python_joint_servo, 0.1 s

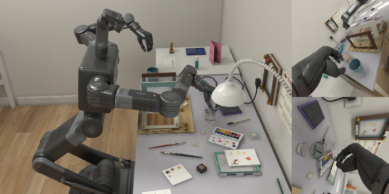R joints 93 13 -88 86 28 -106 46, 609 -100 121, 12 -68 -72, 99 10 7, 3, tips 15 36 125, 24 53 125, 6 55 125, -10 40 65, -21 39 58. L joints 97 130 -75 120 141 -67 -57, 259 441 217, 22 -20 -96, -71 64 -29, 22, tips 15 -28 124, 24 -65 125, 6 -65 125, -10 -41 66, -21 -39 60. Torso joints 183. Base. Camera 351 -1572 1117, -5 85 -53, 100 2 -5
right.servo_j([1.623, 0.219, -1.542, 1.509, 0.482, -1.847, 0.800])
right.gripper.move(0.003)
right.move_thumb(0.015, 0.036, 0.125)
right.move_index(0.024, 0.053, 0.125)
right.move_middle(0.006, 0.055, 0.125)
right.move_ring(-0.010, 0.040, 0.065)
right.move_little(-0.021, 0.039, 0.058)
left.servo_j([1.695, 2.265, -1.316, 2.087, 2.460, -1.168, -0.987])
left.gripper.move(0.022)
left.move_thumb(0.015, -0.028, 0.124)
left.move_index(0.024, -0.065, 0.125)
left.move_middle(0.006, -0.065, 0.125)
left.move_ring(-0.010, -0.041, 0.066)
left.move_little(-0.021, -0.039, 0.060)
torso.move(0.183)
base.move(0.000, 0.000, 0.000)

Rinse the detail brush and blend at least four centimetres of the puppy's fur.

right.servo_j([1.614, 0.231, -1.542, 1.543, 0.476, -1.864, 0.813])
right.gripper.move(0.000)
right.move_thumb(0.015, 0.038, 0.124)
right.move_index(0.024, 0.051, 0.125)
right.move_ring(-0.010, 0.040, 0.064)
right.move_little(-0.021, 0.039, 0.059)
left.servo_j([1.695, 2.265, -1.317, 2.085, 2.461, -1.168, -0.988])
left.move_index(0.023, -0.065, 0.125)
